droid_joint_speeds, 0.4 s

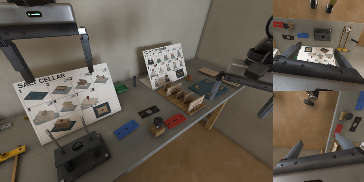R joints 59 112 -40 130 -68 98 -95, 238 -402 299, 0 0 -100, 87 50 0, 110. L joints 114 14 -78 83 -68 110 -105, 403 21 414, 0 0 -100, 0 100 0, 110. Torso joints 441. Base. Head -24 36. Camera 120 -36 530, 74 -32 -59, -40 -92 0

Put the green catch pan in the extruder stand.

[-0.01, -0.01, 0.01, -0.01, 0.00, 0.01, 0.00, 0.00, 0.00, 0.01, 0.00, 0.02, 0.00, 0.00, 0.01, 0.00, 0.000, 0.113, 0.008, 0.347, 0.00, 0.00]
